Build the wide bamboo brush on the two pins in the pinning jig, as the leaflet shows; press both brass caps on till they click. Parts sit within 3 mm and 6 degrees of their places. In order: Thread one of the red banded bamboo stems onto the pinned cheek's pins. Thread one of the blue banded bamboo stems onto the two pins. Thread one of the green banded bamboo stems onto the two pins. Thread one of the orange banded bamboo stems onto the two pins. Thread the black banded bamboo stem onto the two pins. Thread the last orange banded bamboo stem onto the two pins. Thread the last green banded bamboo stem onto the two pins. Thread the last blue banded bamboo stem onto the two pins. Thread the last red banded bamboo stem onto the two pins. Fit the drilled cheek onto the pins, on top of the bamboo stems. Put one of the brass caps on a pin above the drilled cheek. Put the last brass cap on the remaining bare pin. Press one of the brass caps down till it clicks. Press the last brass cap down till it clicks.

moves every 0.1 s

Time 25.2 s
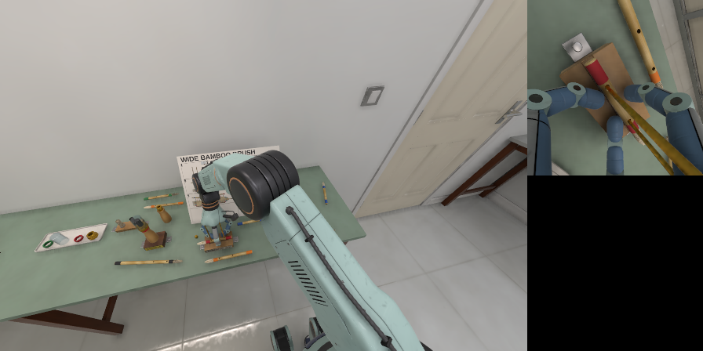C544 R455668331509592461428479433026t500479632i518510646m482511632e500560306

Ri505503501
hold
hold
hold
R499492505
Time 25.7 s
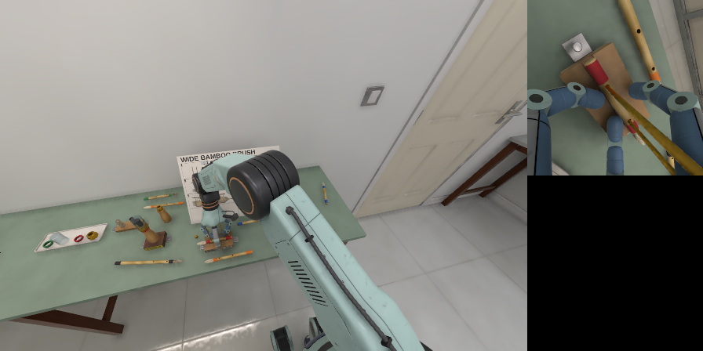C544 R455668331509592461428479433029t500479632i522513646m482511632e500560306

R497484511
R495476520
R495471527501500500500
R501468531504503500500i501501500
R509467531508506501500
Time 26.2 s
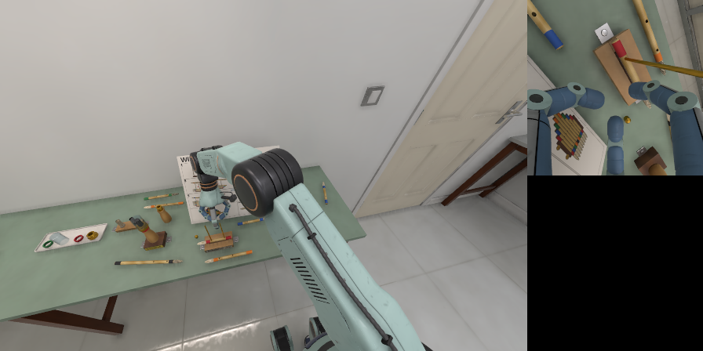C544 R454652344507594465426482435029t500479632i522513646m482511632e502560307

R519468528514509502500
R528471525518513503500
R532472524520515504500
R532472524520515505500
R532472523519515506500
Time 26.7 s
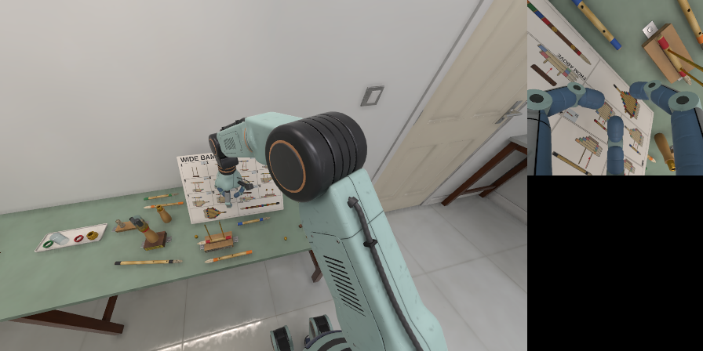C544 R469637359494600499413494452029t500479632i523513647m482511632e517539299

R533473524518515506500
R536474524517516507500
R538477524516517507500
R542480524514518507500
R544484524511519507500
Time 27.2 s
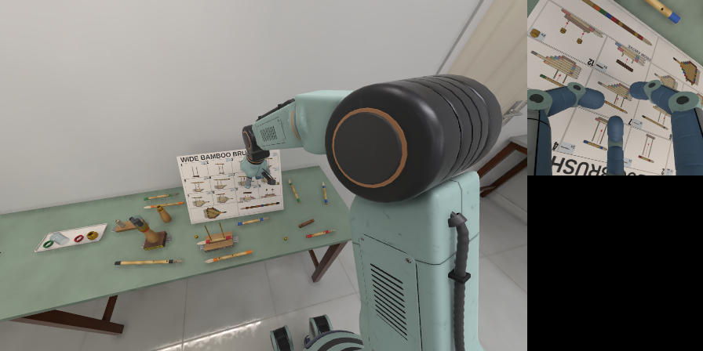C544 R490624374486594531402491481029t500479632i523513647m482511632e532525288

R546489523508519507500
R548492522505520506500
R549495522503520506500
R548498520502520505500
R549502518500520505500
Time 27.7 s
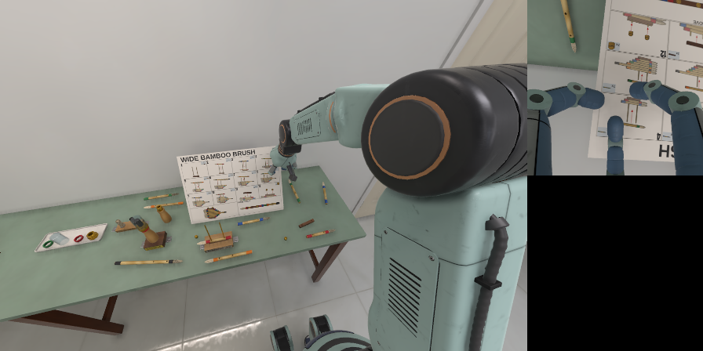C544 R516621386489590542404480517029t500479632i523513647m482511632e541522286

R551505518498520506500
R552509517497519508500
R551513514496518509500
R550517512494518510500
R549521510492517511500
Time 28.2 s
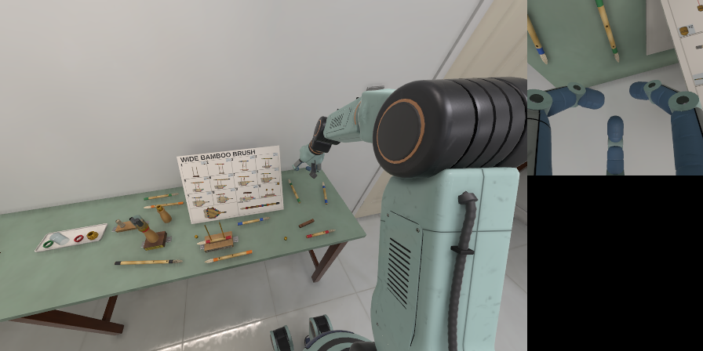C544 R544628394488592538420468551029t500479632i523513647m482511632e549527295

R548525508490516513500
R547528506489514514500
R544531503488513515500
R543534502487513516500
R542535502486512515500
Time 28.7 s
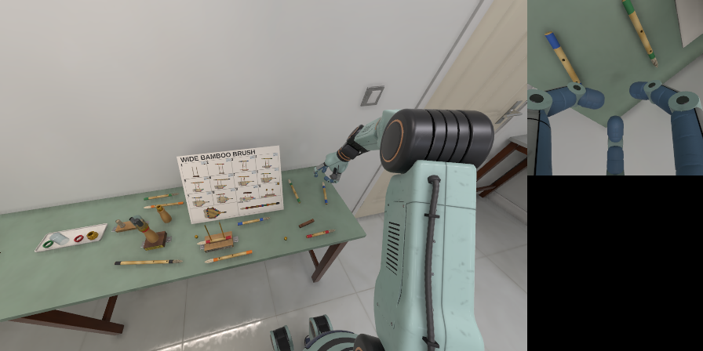C544 R568644397469593521447465577029t500479632i523513647m482511632e564541310

R541535501485511514500
R536531500486509512500
R529526500488508510500
R520518501492506507500
R513511501495504504500
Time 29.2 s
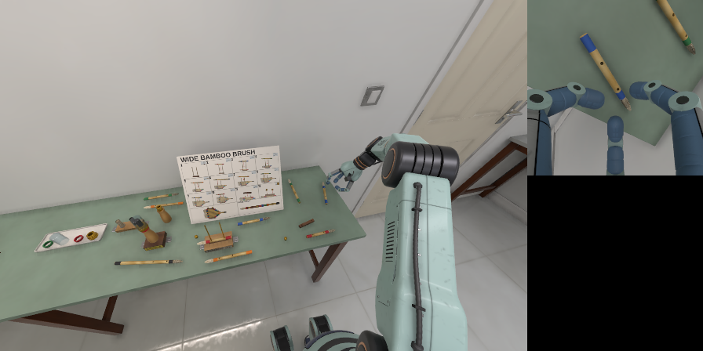C544 R583658397454589506466476591029t500479632i523513647m482511632e580564321

R506505500498502502500
hold
hold
hold
R496509500
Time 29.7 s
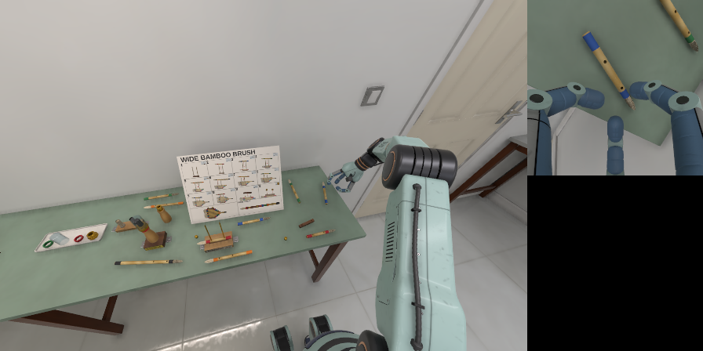C544 R584659397453588506467476591029t500479632i523513647m482511632e582566322

R491518500
R487527500500499500500
R486530500
R488526500
R493516500
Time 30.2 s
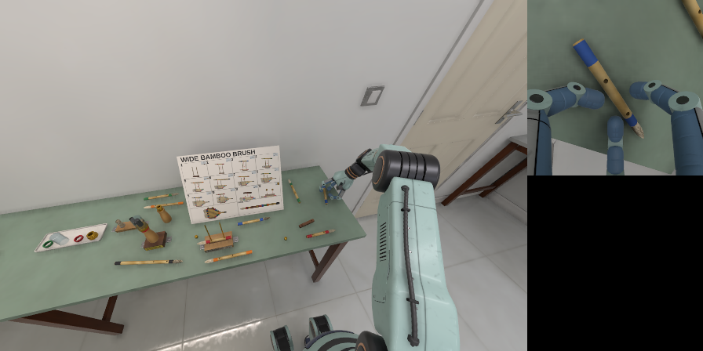C544 R578673397453588505466476591029t500479632i523513647m482511632e580572325

R497508499
hold
R500500500
hold
Ri494496501
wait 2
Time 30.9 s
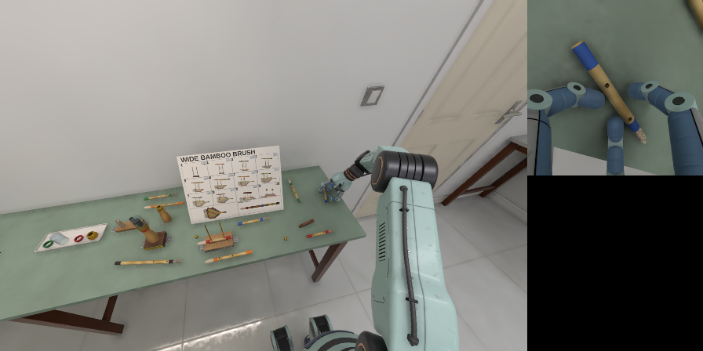C544 R577674397453588506466476591028t500479632i521512647m482511632e579572326

Ri493496500
Ri492496499
Ri492495498
Ri491495497
Ri490494496
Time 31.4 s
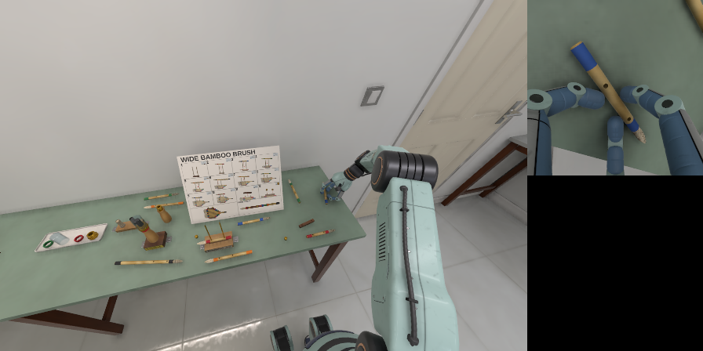C544 R577674397453588506466476591021t500479632i512507647m482511632e579572326

Ri490494496
hold
hold
R501495500
R502488500
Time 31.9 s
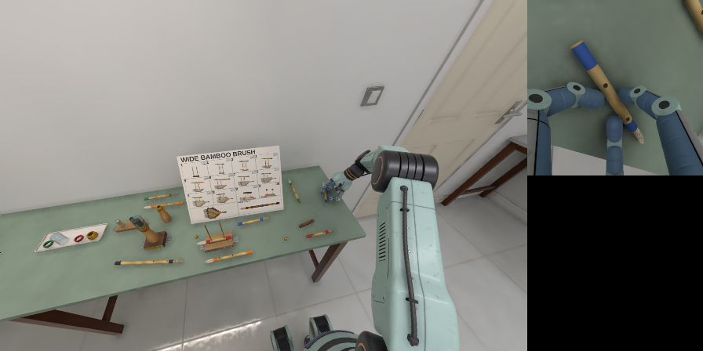C544 R577673397453588506466476591020t500479632i510506647m481510632e579572325

R504479500
R506474500m502502500
R506478499
R504485500
R502493500
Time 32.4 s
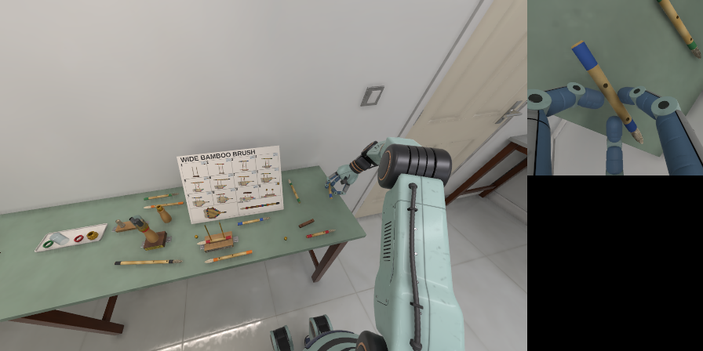C544 R580662397453588506466476591020t500479632i510506647m481510632e580566323

hold
R500500500
hold
R499499500
R496494497501499498500
R493487493503497496500
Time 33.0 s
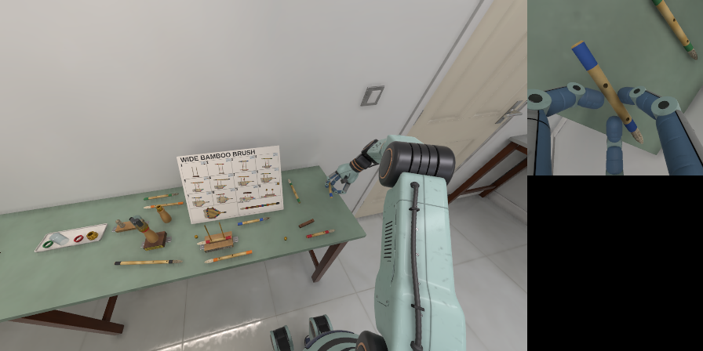C544 R579660395455589506465476590020t500479632i510506647m481510632e579564322

R487478487505495493500
R481471483506494491500
R474466479507491490500
R469465477507489489500
R465467476506487489500
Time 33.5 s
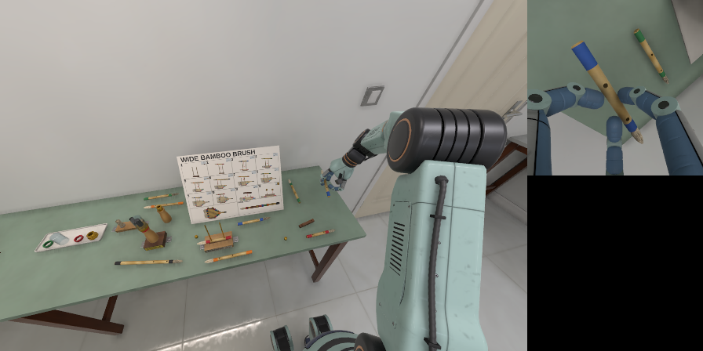C544 R566643385470594513446472580020t500479632i510506647m481510632e566540309

R461472476505485490500
R458477477503483491500
R455482478502482492500
R453488479501481494500
R453492479500480496500
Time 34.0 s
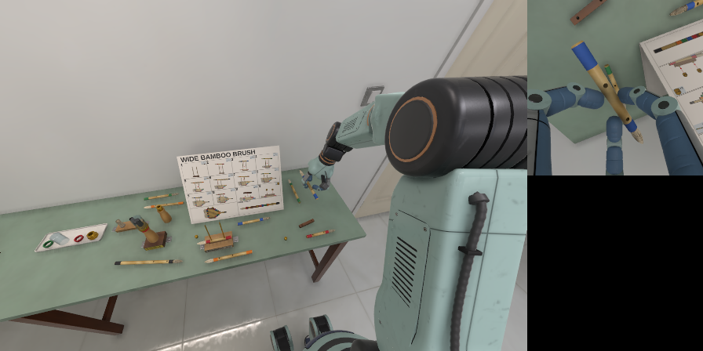C544 R543633372480597511419478555020t500479632i510506647m481510632e552526294

R452493479499480497500
R451494480499480497500
R451495480499480497500
R451495480499480498500
R451495479499480499500
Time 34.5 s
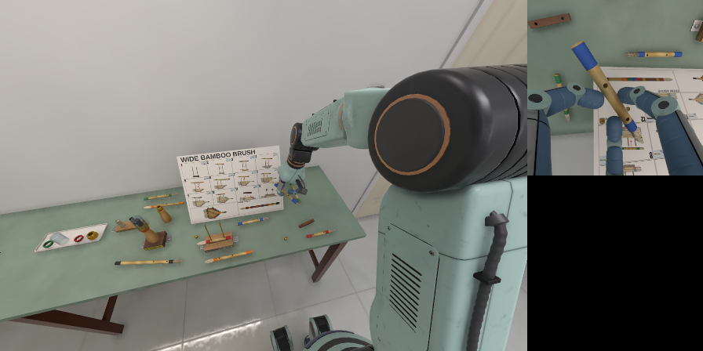C544 R516630360484599503403484520020t500479632i510506647m481510632e543523287

R452495479499480499500
R452494480499480499500
R451494480499480499500
R451495479499480499500
R451495479498480500500
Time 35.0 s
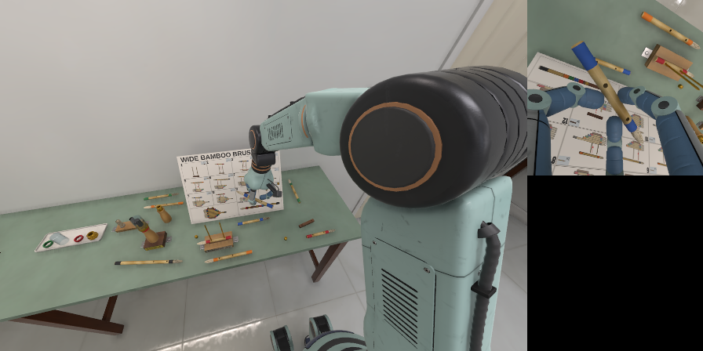C544 R490627348487599495402487482020t500479632i510506647m481510632e535522285

R451495480497480500500
R451497481496480499500
R451500483494480499500
R451503486490480499500
R452506490487480498500
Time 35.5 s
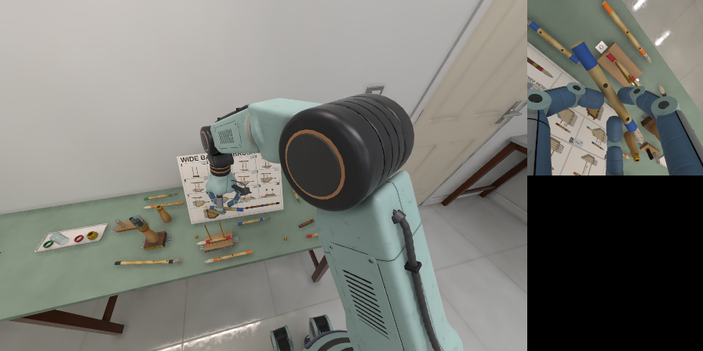C544 R463626338495598479416484448020t500479632i510506647m481510632e521530290

R456509494485482497500
R464511497485486497500
R472511500486489497500
R481508501489493498500
R489506500492496499500
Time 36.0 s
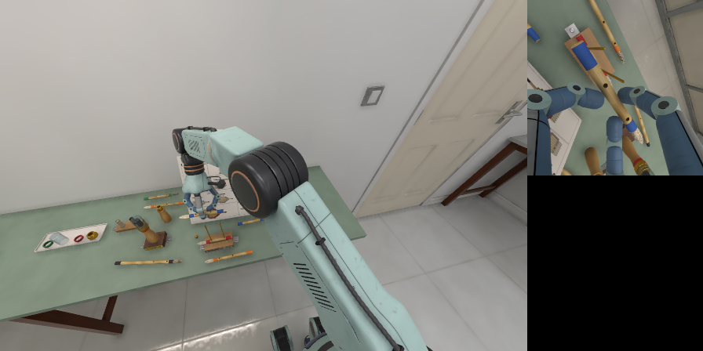C544 R448630336507590458427476436020t500479632i510506647m481510632e502553302

R495503500
hold
R500500500500500500500
hold
R502501500
R508502496
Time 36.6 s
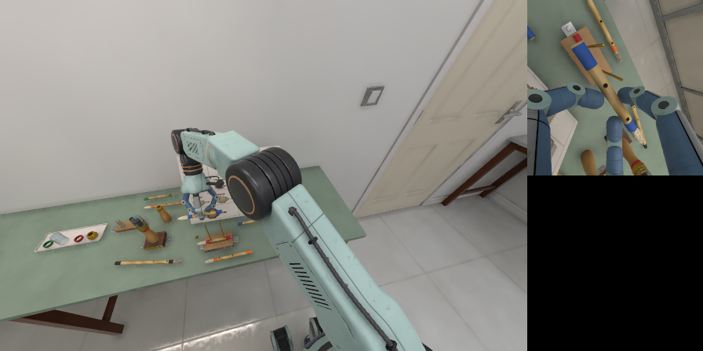C544 R447631336508589455428474436020t500479632i510506647m481510632e500557304

R515503491501500500500
R519505488
R518507488501500500500
R511508493
R504509498
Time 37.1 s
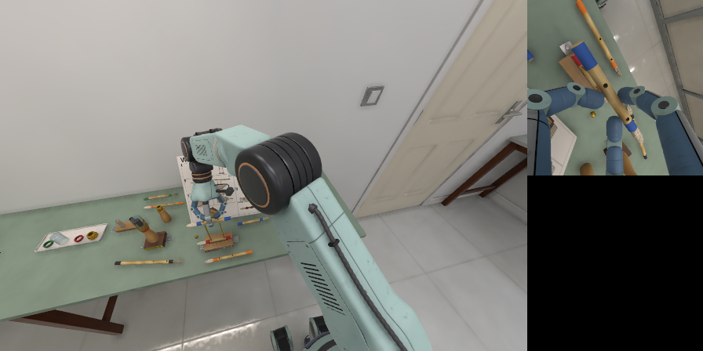C544 R455635331508589456428474435020t500479632i510506647m481510632e506548301

R500508500
R500507500
hold
hold
hold
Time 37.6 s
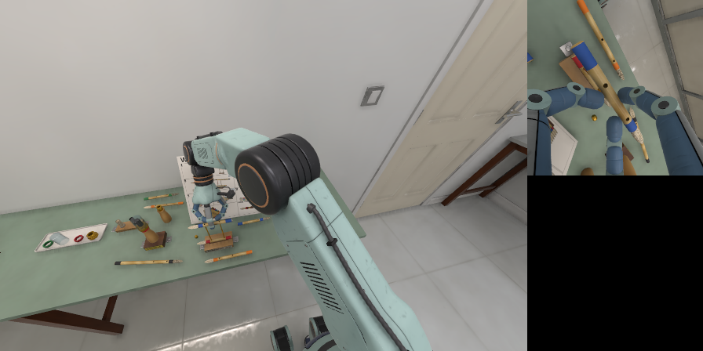C544 R455637331508589456428475435020t500479632i510506647m481510632e505549301

R499509500
R500518500
R500526500
R500530500501500500500
R500532500
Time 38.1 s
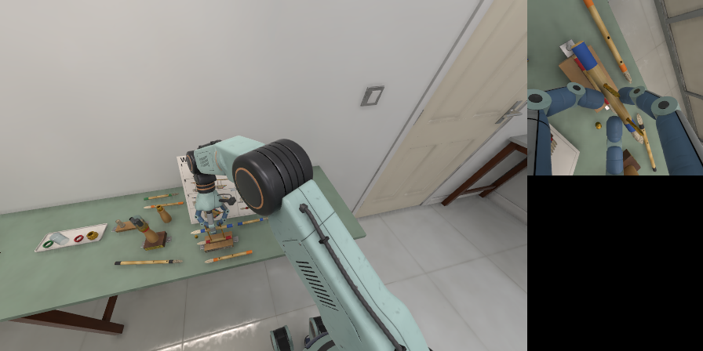C544 R455648331508589456428475435020t500479632i510506647m481510632e503553303

R501532500
R501530501500500500500
R500527501
R500520500
R500512500
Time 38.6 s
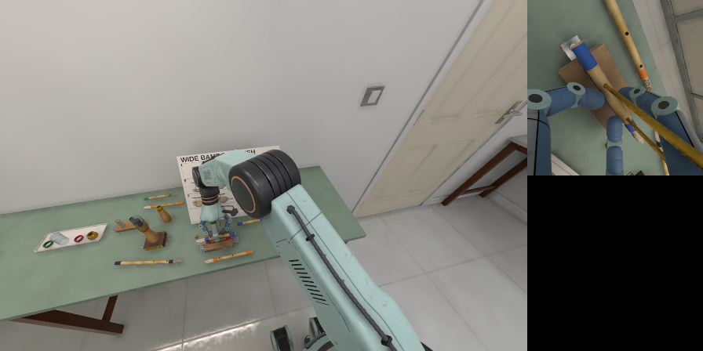C544 R455663331509589456428475435020t500479632i510506648m481510632e500560307

hold
R500501500
hold
hold
Ri506503500
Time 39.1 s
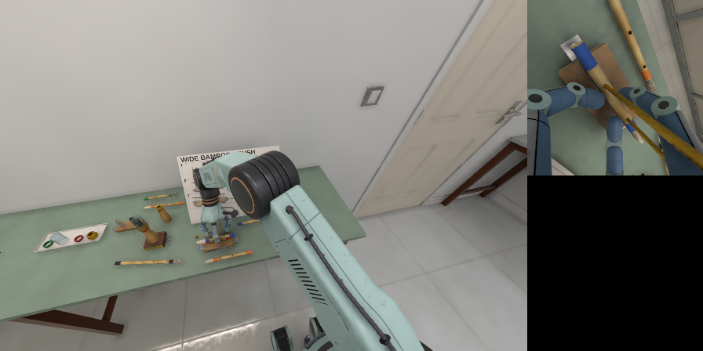C544 R455664331509589456428475435020t500479632i510506648m481510632e500561307

hold
Ri506503499
Ri506503499
Ri507505500
Ri506504501
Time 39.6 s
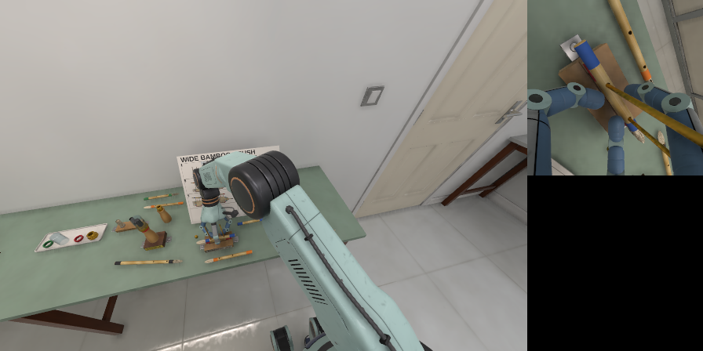C544 R455664331509589456428475435026t500479632i518510647m482512632e500561307

Ri503502501
hold
hold
R499493505
R498485512
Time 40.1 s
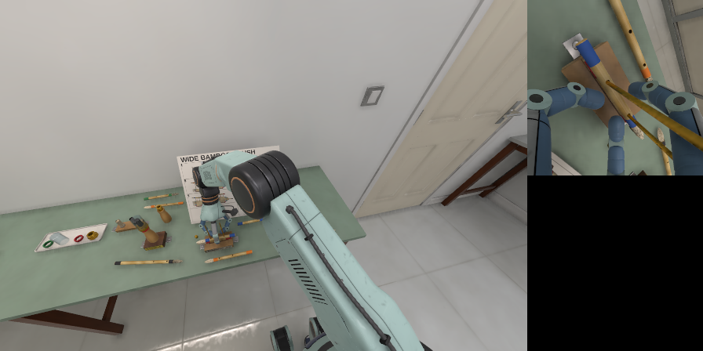C544 R455662333509589456428475435028t500479632i522513648m483512632e500561307

R496477521
R495471527i501500500
R499467529503502500500i501501499
R507464528508505501500
R518462525514508502500
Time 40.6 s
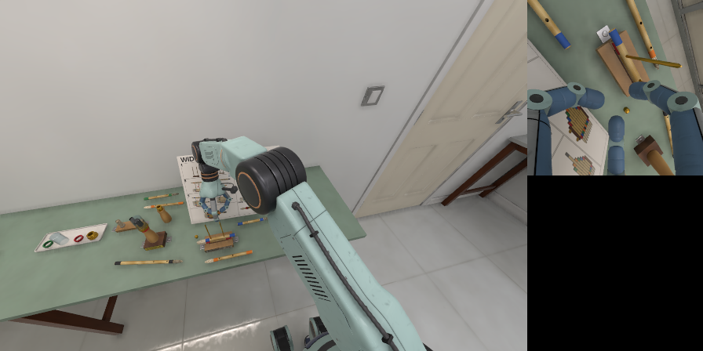C544 R456645347505593464425480437029t500479632i522513647m483512632e503560308

R528462522519511503500i501500500
R532462521520513504500
R532462520520514505500
R531463520520513506500
R532462521520513507500
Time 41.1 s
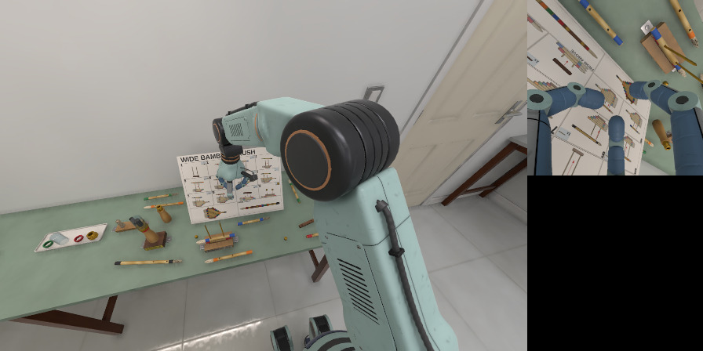C544 R472625360491600501412492452029t500479632i523513647m483512632e522533295

R532463520519514508500
R533464520518514509500
R537471519516515509500
R542477519515516510500
R546485518512517510500
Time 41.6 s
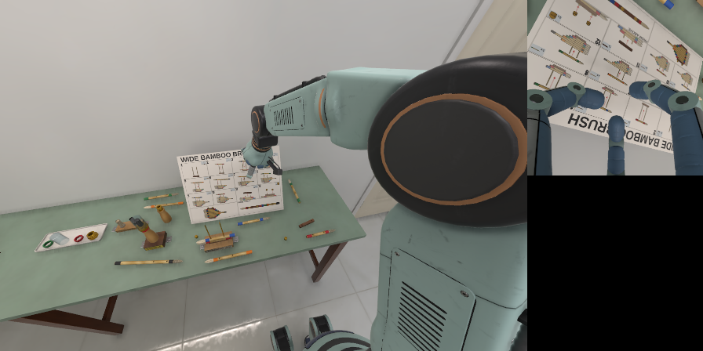C544 R492609372478591536404486476029t500479632i523513647m483512632e538519279

R549491517508516509500
R550492517504513504500
R548493518500510499500
R545504520495511500500
R539519520490512503500
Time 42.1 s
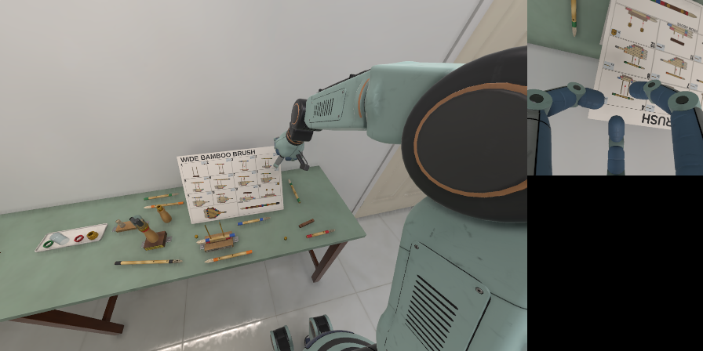C544 R518608382481590540402480500029t500479632i523513647m483512632e544518278

R533533521486513508500
R526542520483514511500
R523545520482515512500
R522545519483515512500
R523546519482515511500
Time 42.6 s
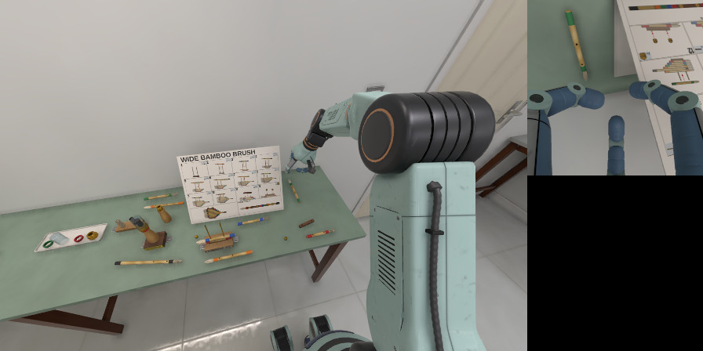C544 R531631393470594516413466535029t500479632i523513647m483512632e549532302

R523546519481515510500
R522546519481515509500
R521544518482514508500
R519538515484512507500
R515531512487510505500
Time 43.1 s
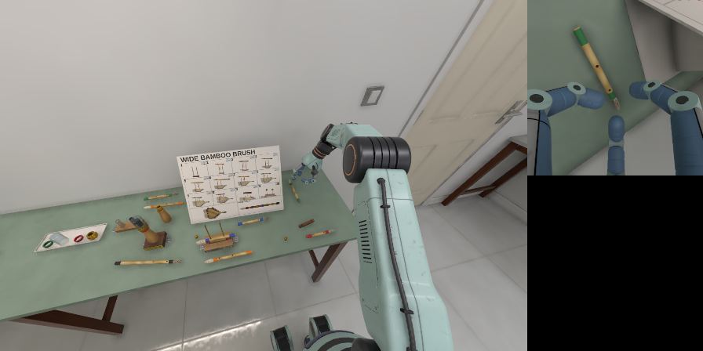C544 R542653402457590493431473567029t500479632i523513647m483512632e559562325

R511522509490507503500
R506514506494504502500
R503506503498502501500
hold
hold
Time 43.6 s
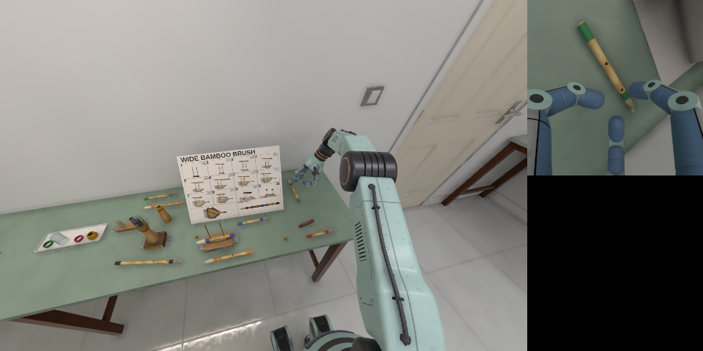C544 R545658404455588488435477572029t500479632i523513647m483512632e562575330

hold
R496509499500501500500
R492519497
R488527496500501500500
R486531496
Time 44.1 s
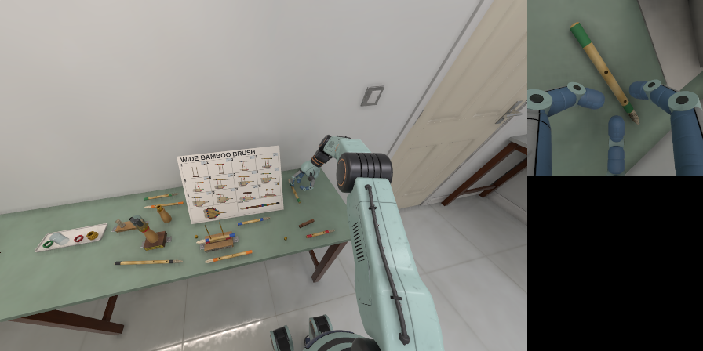C544 R541667403455588489436477573029t500479632i523513647m483512632e561577331

R489525497
R494517498
R498508499500501500500
R499503500
hold
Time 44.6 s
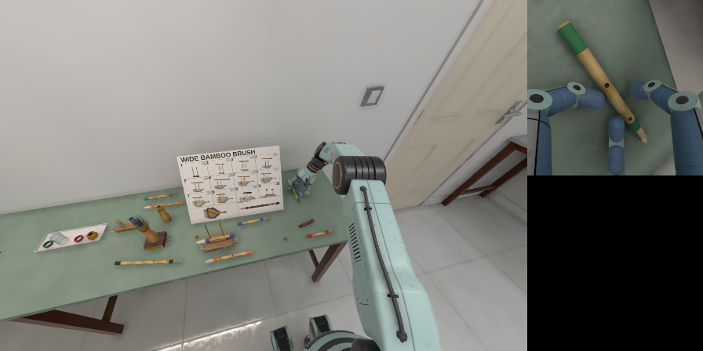C544 R538674402454588489437477574029t500479632i523513647m483512632e559580332

R500500500
Ri494497501
hold
Ri494497501
Ri493496499
Ri492495498
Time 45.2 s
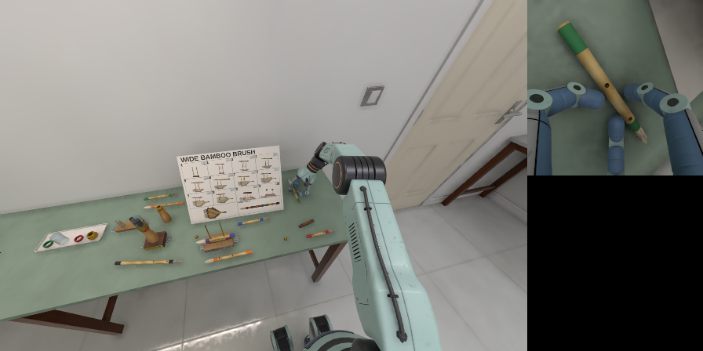C544 R538674402454588489437477574024t500479632i516510648m483512632e559580332

Ri492495498
Ri492495498
Ri492495498
Ri491495497
hold
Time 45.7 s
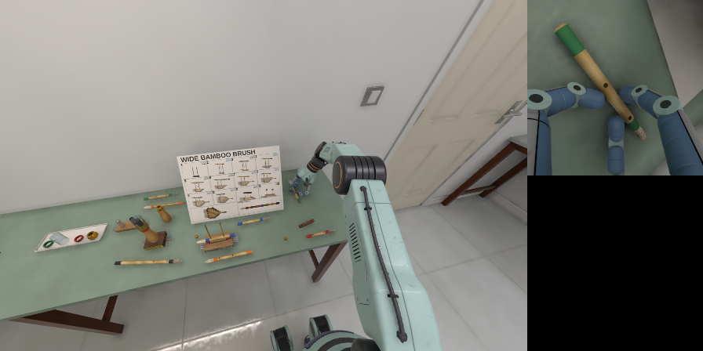C544 R538673402454588489437477574021t500479632i512507648m483511632e559580332

hold
R501495500
R502488500
R504479501
R506475501
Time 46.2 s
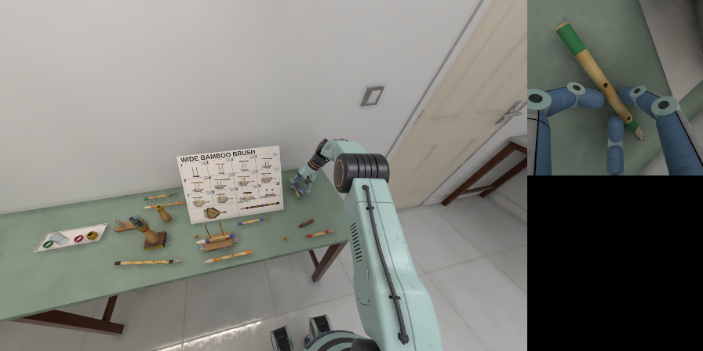C544 R539668402454588489437477574020t500479632i511506648m482511632e559577331

R506478502
R504485501
R502492501
hold
hold
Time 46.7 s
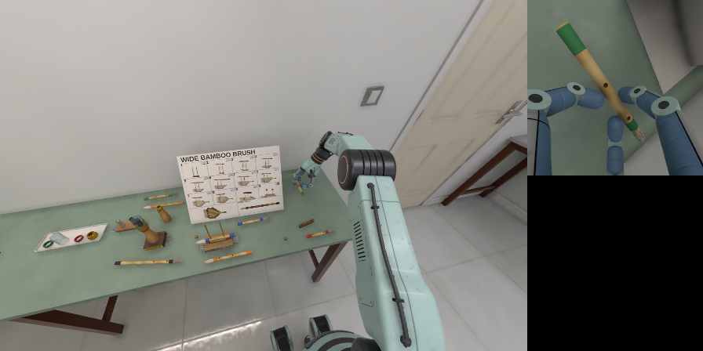C544 R541661403455588489437477574020t500479632i511506648m482511632e560574330

hold
R499494496503499499500
R498486490506499498500
R497475483509499496500
R496467477512498494500
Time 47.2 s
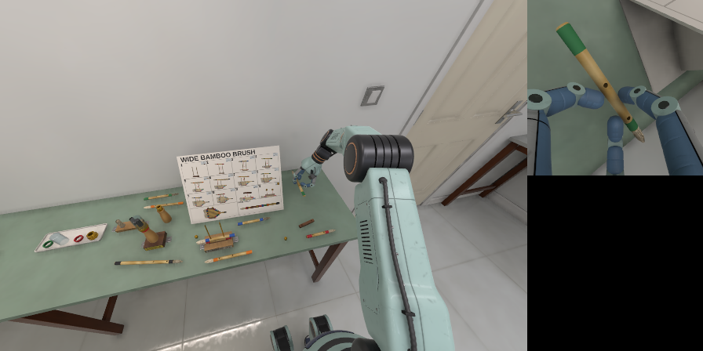C544 R540654397458591498435471570020t500479632i511506648m482511632e558560324

R494460472515497492500
R492456468516496491500
R489457466515495490500
R484460465513492489500
R477465465509489488500
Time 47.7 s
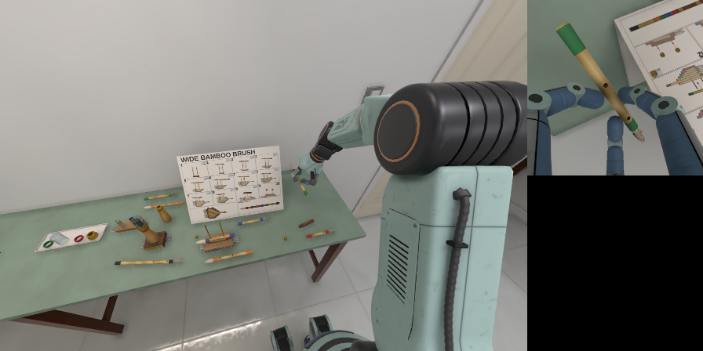C544 R534631380474594522422466553020t500479632i511506648m482511632e550528297

R471471465506486487500
R465478466502483487500
R459484467498480488500
R456490470495479489500
R455493472493478490500
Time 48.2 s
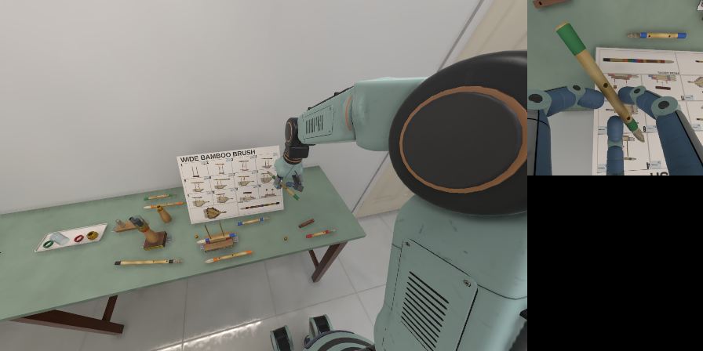C544 R514622361489598516403486521020t500479632i511506648m482511632e543519280

R453496473490478491500
R452498475488478494500
R452500480486479497500
R452501483485480499500
R451503485484480501500
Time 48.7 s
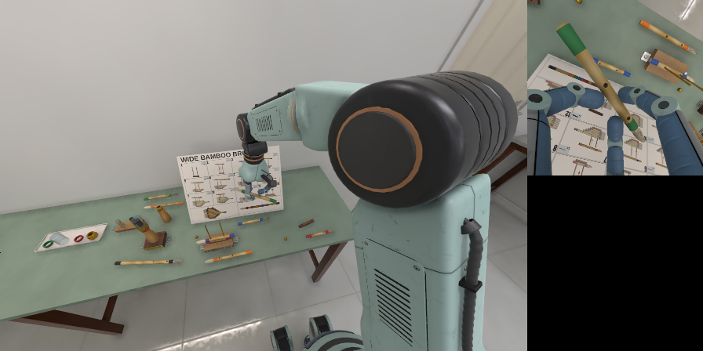C544 R488621348497599489402495482020t500479632i511506648m482511632e532524286

R450505487483480502500
R450508488483481503500
R450511487483481503500
R450514487483481503500
R452516487485482502500
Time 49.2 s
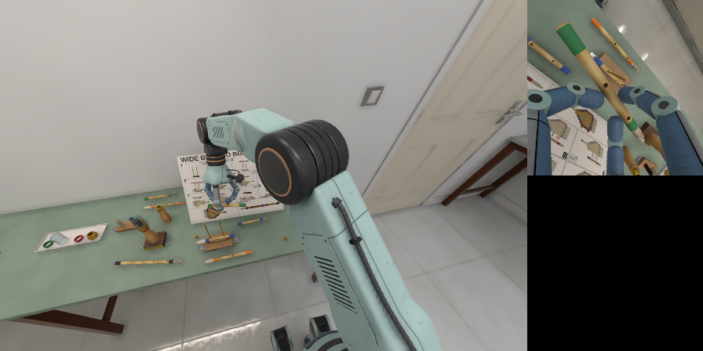C544 R461625340504591458415481451020t500479632i511506648m482511632e513542301

R459516489487485502500
R466514490489487503500
R476509494492491502500
R485506496495495501500
R493503498497498501500
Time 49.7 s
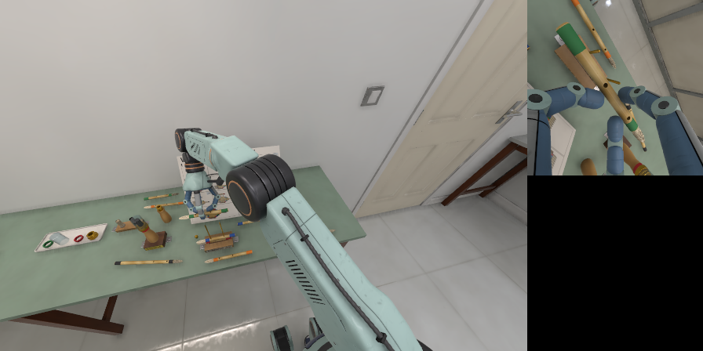C544 R447631336511583446425471440020t500479632i511506648m482511632e499563307

hold
hold
hold
R507503496
R515505492
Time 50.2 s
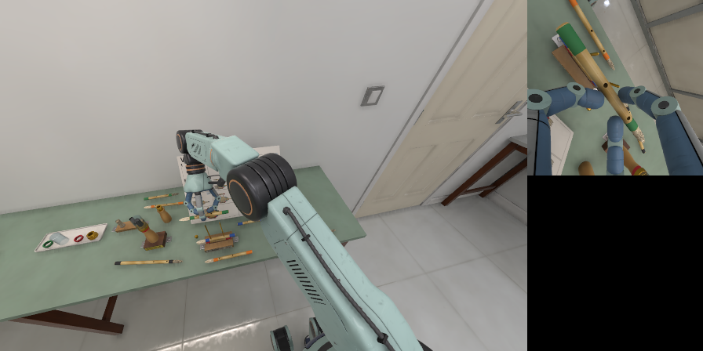C544 R449632334511583445426470440020t500479632i511506648m482511632e499563307

R518506490
R518508490500499500500
R511509494
R503508498
R500508500
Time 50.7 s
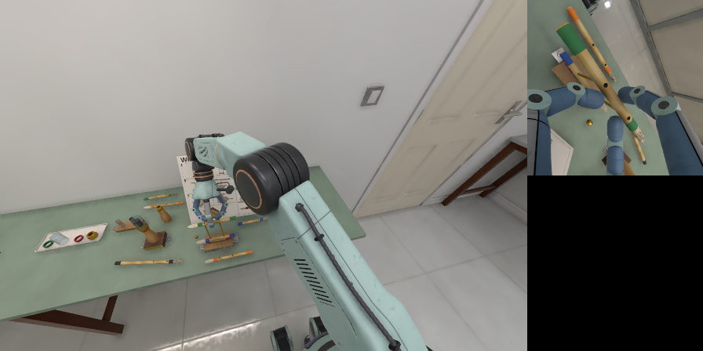C544 R455636331511583445426470440020t500479632i511506648m482511632e503555305

R500506500
R500503500
hold
hold
R500508500
